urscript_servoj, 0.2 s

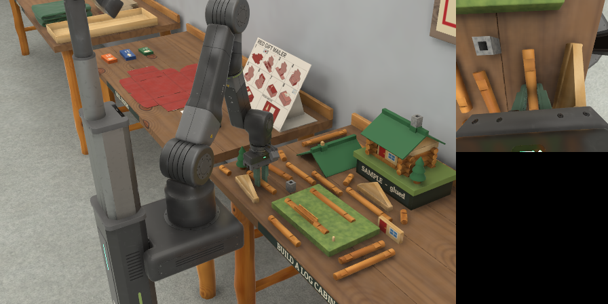R joints -31 43 120 0 17 116, 366 109 16, 0 0 -100, -100 -8 0, 19. Torso joints 488. Base. Camera -432 -1228 1036, 39 77 -50, 88 -47 -4
servoj([-0.5440, 0.7465, 2.0874, -0.0005, 0.3042, 2.0305])
rq_move(212)
set_torso([0.488])
set_base([0.000, 0.000, 0.0000])

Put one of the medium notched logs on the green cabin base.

servoj([-0.5320, 0.6981, 2.0858, -0.0005, 0.3551, 1.9924])
rq_move(255)
set_base([0.000, 0.000, -0.0001])
